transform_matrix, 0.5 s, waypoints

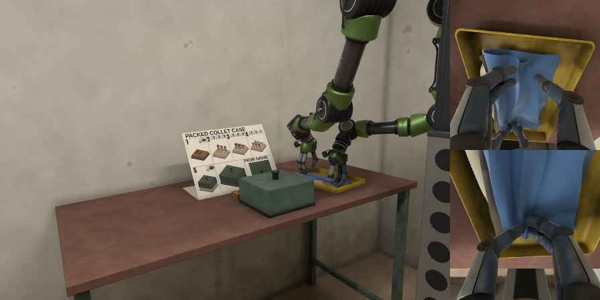R 371 -14 27, 1 0 -100, 5 -100 0, 0, tips 0 -7 144, 12 9 146, -12 9 146. L 559 -33 45, 0 0 -100, 2 -100 0, 27, tips 0 23 145, 12 -22 147, -12 -22 147. Base. Camera -560 1106 474, 84 -50 -20, -52 -85 -4
right matrix: 0.999 0.051 0.006 0.371 0.050 -0.999 0.001 -0.014 0.006 -0.001 -1.000 0.027; gripper: 0.000; thumb: 0.000 -0.007 0.144; index: 0.012 0.009 0.146; middle: -0.012 0.009 0.146
left matrix: 1.000 0.021 -0.003 0.559 0.021 -1.000 0.001 -0.033 -0.003 -0.001 -1.000 0.045; gripper: 0.027; thumb: 0.000 0.023 0.145; index: 0.012 -0.022 0.147; middle: -0.012 -0.022 0.147
base: 0.000 0.000 0.000

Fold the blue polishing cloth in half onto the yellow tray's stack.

right matrix: 0.999 0.050 0.006 0.371 0.050 -0.999 0.001 -0.014 0.006 -0.001 -1.000 0.026; thumb: 0.000 -0.002 0.142; index: 0.012 0.004 0.145; middle: -0.012 0.004 0.144
left matrix: 1.000 0.020 -0.006 0.544 0.020 -1.000 0.000 -0.035 -0.006 0.000 -1.000 0.035; gripper: 0.025; thumb: 0.000 0.022 0.145; index: 0.012 -0.020 0.147; middle: -0.012 -0.021 0.146
